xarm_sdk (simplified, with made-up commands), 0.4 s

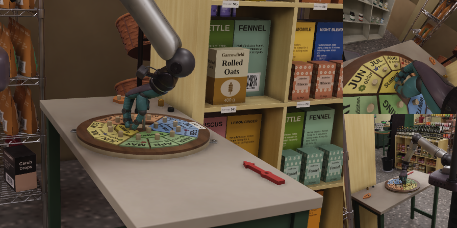R 486 30 39, -18 4 -98, -33 94 9, 5, tips 15 35 124, 24 53 125, 6 56 125, -10 42 56, -22 42 51. Base. Camera 0 -1224 437, 42 87 -26, 90 -42 5
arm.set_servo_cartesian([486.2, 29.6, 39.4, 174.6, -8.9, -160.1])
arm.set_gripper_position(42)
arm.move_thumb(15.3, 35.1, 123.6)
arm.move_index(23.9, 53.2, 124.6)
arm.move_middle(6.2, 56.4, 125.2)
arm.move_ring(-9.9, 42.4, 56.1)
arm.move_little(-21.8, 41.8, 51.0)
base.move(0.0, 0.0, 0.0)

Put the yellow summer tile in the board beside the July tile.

arm.set_servo_cartesian([484.5, 29.6, 37.3, 175.4, -6.7, -160.2])
arm.set_gripper_position(0)
arm.move_thumb(15.3, 35.5, 123.1)
arm.move_index(23.9, 53.3, 124.7)
arm.move_middle(6.2, 55.9, 124.7)
arm.move_ring(-10.0, 42.6, 55.9)
arm.move_little(-21.5, 41.8, 51.0)
base.move(0.0, 0.2, 0.0)
